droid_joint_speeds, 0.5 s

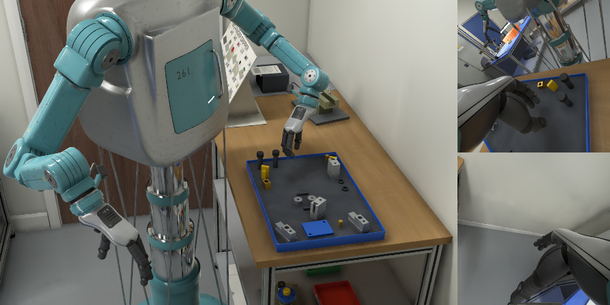R joints -22 29 46 124 53 -83 -15, 287 -482 1093, 0 0 -100, 100 0 0, 96, tips 15 -12 123, 21 106 124, 4 106 125. L joints -12 56 -15 107 85 -63 -81, 256 300 952, 2 1 -100, -1 100 1, 31, tips 15 -24 124, 24 -69 125, 7 -70 126. Torso joints 514. Base. Camera 948 -1106 1888, -47 71 -52, 84 55 -1

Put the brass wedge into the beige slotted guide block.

[0.00, 0.00, 0.00, 0.01, 0.00, 0.00, 0.00, 0.00, 0.000, 0.000, 0.000, 0.000, 0.000, 0.000, 0.000, 0.000, 0.000, 0.62, -0.47, -0.75, -0.03, -0.40, -0.58, -0.28, 0.68, 0.000, 0.000, 0.000, 0.000, 0.000, 0.000, 0.000, 0.000, 0.000, 0.000, 0.000, 0.000, 0.000]
